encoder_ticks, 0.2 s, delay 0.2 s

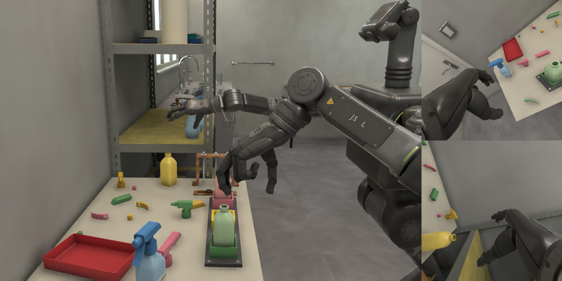R joints 66 58 -56 101 20 -54 17, 636 -369 274, 58 -50 -65, 81 43 40, 96, tips 15 -12 123, 24 105 124, 6 106 125, -10 40 66, -22 39 60. L joints 76 74 -48 121 73 -88 43, 429 327 293, 0 0 -100, -100 0 0, 68, tips 15 -5 124, 24 -88 125, 6 -89 125, -10 -40 66, -22 -39 59. Torso joints 297. Base. Camera 488 977 564, 3 -96 -26, -100 -3 0
2798,2712,1408,3201,2276,1434,2245,96,15,-12,123,24,105,124,6,106,125,-10,40,66,-22,39,60,2910,2885,1502,3428,2884,1045,2537,68,15,-5,124,24,-88,125,6,-89,125,-10,-40,66,-22,-39,59,297,0,0,2048

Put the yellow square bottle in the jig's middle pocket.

2808,2677,1489,3154,2473,1203,2402,96,15,-12,123,24,106,124,5,106,125,-10,40,67,-21,39,60,2912,2886,1503,3428,2886,1043,2536,68,15,-6,124,24,-88,125,6,-89,125,-10,-40,66,-21,-39,59,295,0,0,2048
